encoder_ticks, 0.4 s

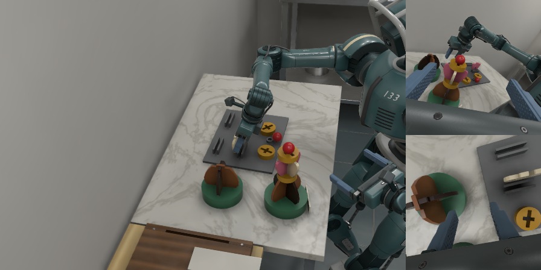R joints 90 24 -81 90 -109 102 98, 537 -114 155, 26 -18 -95, -59 -81 -1, 50. L joints 20 36 31 119 -59 90 -18, 360 257 318, 27 -96 -7, -94 -27 18, 110. Torso joints 387. Base. Camera 931 1029 1206, -18 -75 -64, -96 29 -7
3071,2321,1128,3067,807,3209,3166,50,2274,2461,2399,3406,1372,3072,1840,110,387,0,0,2048

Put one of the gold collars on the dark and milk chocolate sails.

3085,2510,1077,3301,861,3193,3287,77,2278,2466,2397,3406,1374,3068,1844,110,383,0,0,2048
